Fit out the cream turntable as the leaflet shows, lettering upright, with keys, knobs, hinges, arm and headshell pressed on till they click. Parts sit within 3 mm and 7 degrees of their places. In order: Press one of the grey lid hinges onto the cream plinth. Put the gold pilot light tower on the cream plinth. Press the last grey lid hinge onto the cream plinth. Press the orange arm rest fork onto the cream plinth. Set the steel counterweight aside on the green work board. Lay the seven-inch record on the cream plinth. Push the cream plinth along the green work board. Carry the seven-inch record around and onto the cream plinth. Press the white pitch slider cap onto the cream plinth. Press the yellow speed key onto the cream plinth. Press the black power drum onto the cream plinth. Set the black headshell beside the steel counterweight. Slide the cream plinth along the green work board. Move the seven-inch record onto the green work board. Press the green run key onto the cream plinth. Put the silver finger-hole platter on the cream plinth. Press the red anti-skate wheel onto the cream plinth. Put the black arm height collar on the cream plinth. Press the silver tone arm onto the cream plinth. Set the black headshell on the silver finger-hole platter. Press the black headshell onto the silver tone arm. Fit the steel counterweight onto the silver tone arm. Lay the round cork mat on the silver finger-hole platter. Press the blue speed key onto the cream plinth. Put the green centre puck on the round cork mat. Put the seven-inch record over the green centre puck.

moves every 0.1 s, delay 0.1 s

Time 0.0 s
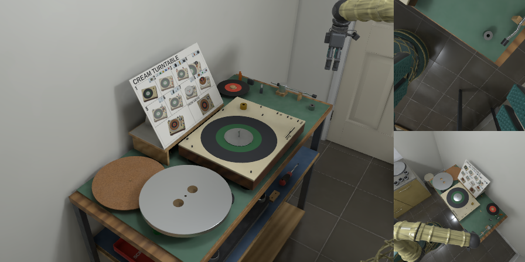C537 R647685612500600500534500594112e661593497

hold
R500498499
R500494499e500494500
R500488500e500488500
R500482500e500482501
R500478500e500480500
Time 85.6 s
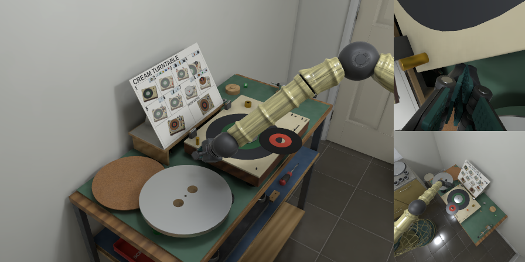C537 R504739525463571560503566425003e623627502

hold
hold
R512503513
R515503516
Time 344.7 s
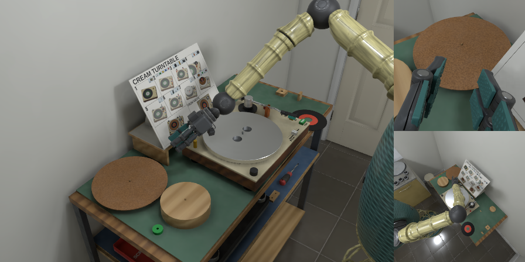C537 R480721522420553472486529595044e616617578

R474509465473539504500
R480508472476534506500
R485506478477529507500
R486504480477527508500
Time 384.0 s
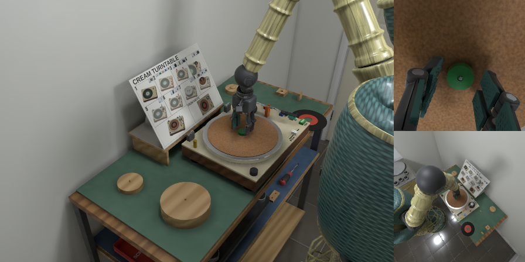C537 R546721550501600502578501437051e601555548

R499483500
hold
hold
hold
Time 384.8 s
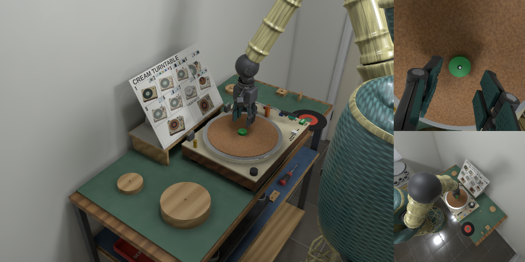C537 R547713550501600502578501437051e610552548

B464500491
B455501488
B447501486
B440501487
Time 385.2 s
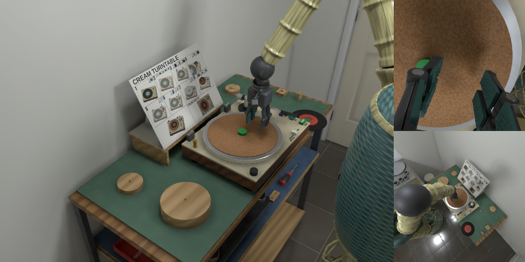C537 R563713545501600502576501435051e626552542

B436501487
B433501486
R500499499 B432501486
B433501486
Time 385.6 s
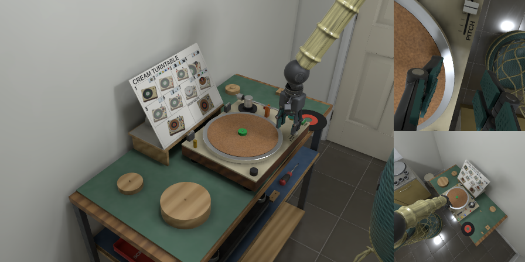C537 R592712536501600502573501432051e654552529

B437501486
B441501487
B448501489
B456501491
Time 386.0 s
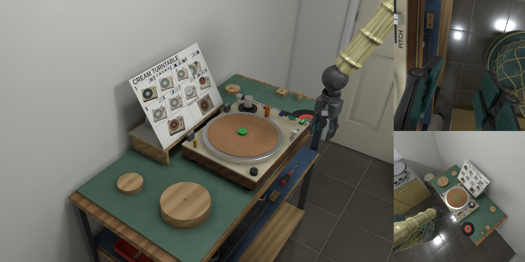C537 R624712523501600502570501429051e689552513

B465500494
B475500496
B486500497
hold
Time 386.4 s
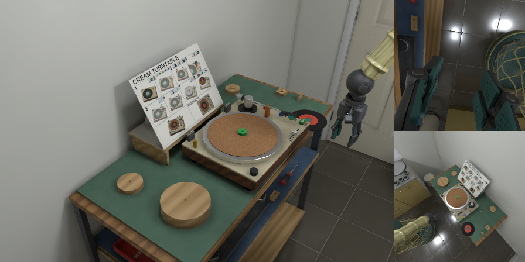C537 R637712517501600502569501428051e699552507

hold
hold
hold
hold
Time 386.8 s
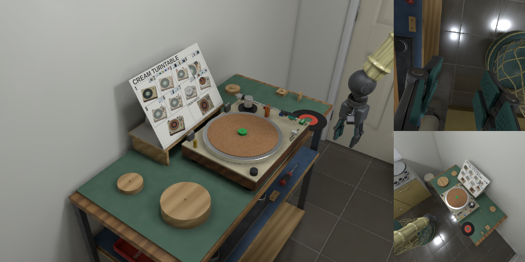C537 R638713517501600502569501427051e700552507

R502504510499502508500
R504510523498504516500
R508516537498506525500
R510519545500508531500
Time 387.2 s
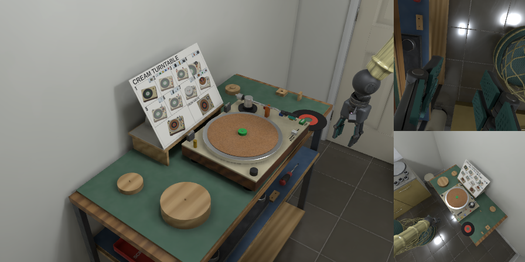C537 R638714522490599501566507425051e706553511

R511519546504509531500
R510517544508508527493e496515519
R509518545515504521500e472517514
R511520550525499515500e445520508
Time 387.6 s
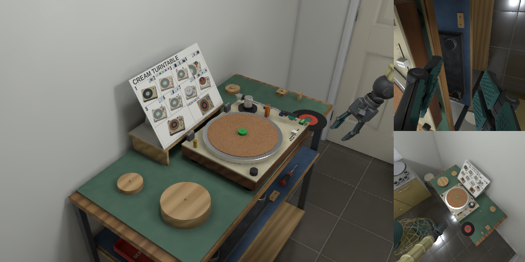C537 R643723541450586508548536420047e714560524

R512520552532495511500e442529513
R511518549537493508500e459541527
R512517547538494509500
R512517545535496514500
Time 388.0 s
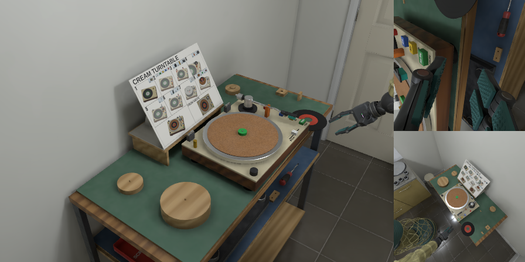C537 R648731564433562540543577453044e694578536

R510517543531499518500
R510518538523502519500
R510520532514504519500e523568543
R508522520507504514500e517554530
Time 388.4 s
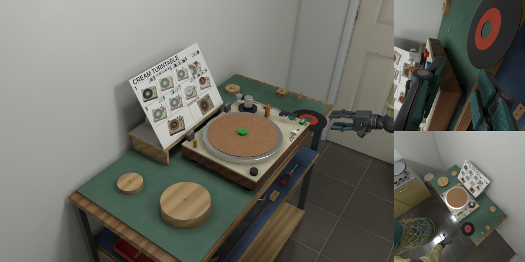C537 R652738580422529556524596485044e696601552

R504524509503502506500
R500524502
R500522500
R500515500
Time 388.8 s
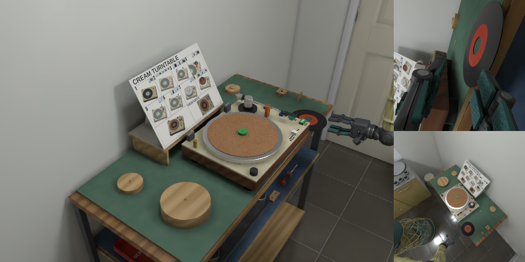C537 R654748586422515560512599491044e700619561

hold
hold
hold
hold
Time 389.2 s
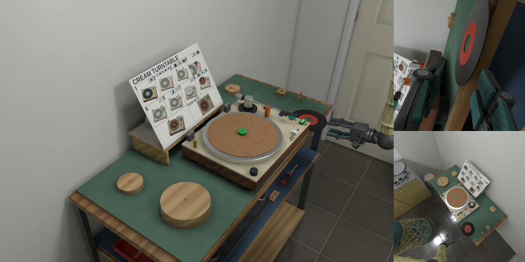C537 R655752586422515560512599491044e700623563

hold
R500500499
R500499498
hold
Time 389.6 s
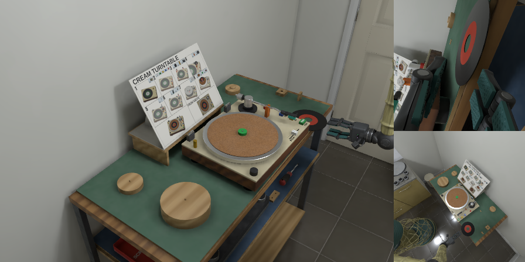C537 R655752586422515560512599491044e700623563

hold
hold
R493503507
R486506514
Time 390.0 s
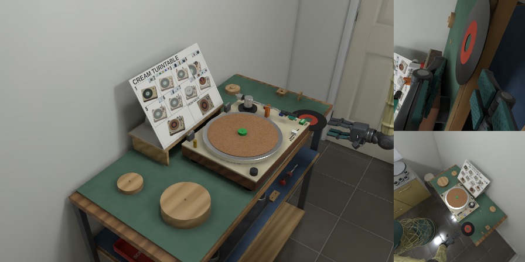C537 R654753587422515560512599491044e700624563

R481505516
R482502514e490502498
R489500508500500500500
R496499502
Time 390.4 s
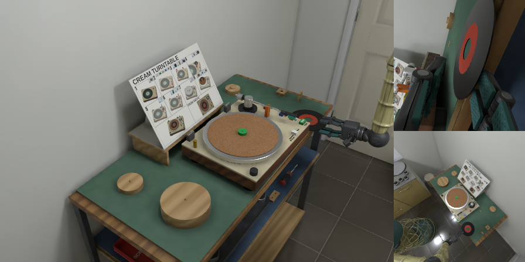C537 R647754593421515560512599491044e697625562

hold
hold
R500500499500500500460
R500500499500500500460
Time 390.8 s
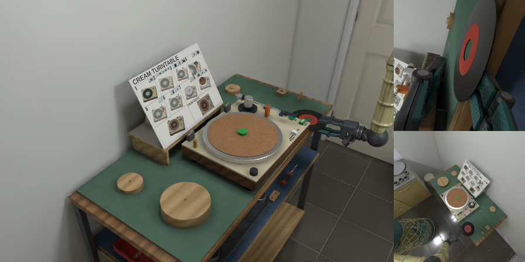C537 R647754593421515560512599491044e697625562

R500499499500500500460
R500499500500500500467
hold
hold
